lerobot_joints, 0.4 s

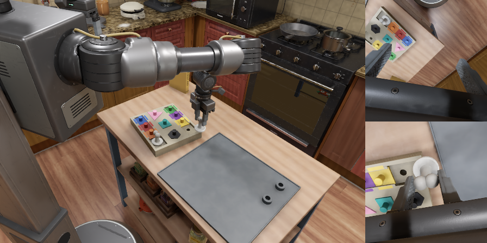R joints 83 47 -112 96 -64 -7 -9, 490 -369 120, 0 0 -100, -54 -84 0, 39. L joints 136 5 -92 125 -61 37 -141, 315 15 490, 0 0 -100, 0 100 0, 110. Torso joints 912. Base. Camera -353 -615 832, 72 28 -64, 38 -92 2
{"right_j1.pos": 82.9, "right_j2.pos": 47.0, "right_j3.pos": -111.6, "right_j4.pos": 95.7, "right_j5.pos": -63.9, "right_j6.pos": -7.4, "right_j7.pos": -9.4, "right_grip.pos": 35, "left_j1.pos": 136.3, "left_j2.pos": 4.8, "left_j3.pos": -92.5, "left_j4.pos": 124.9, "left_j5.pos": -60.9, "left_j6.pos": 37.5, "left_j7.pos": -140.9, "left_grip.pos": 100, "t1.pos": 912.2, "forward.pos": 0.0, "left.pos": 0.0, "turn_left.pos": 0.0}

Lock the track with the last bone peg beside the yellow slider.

{"right_j1.pos": 80.0, "right_j2.pos": 38.3, "right_j3.pos": -109.6, "right_j4.pos": 91.2, "right_j5.pos": -64.1, "right_j6.pos": -8.4, "right_j7.pos": -3.1, "right_grip.pos": 0, "left_j1.pos": 136.3, "left_j2.pos": 4.6, "left_j3.pos": -92.4, "left_j4.pos": 124.8, "left_j5.pos": -60.9, "left_j6.pos": 37.5, "left_j7.pos": -140.7, "left_grip.pos": 100, "t1.pos": 912.4, "forward.pos": 0.0, "left.pos": 0.0, "turn_left.pos": 0.0}
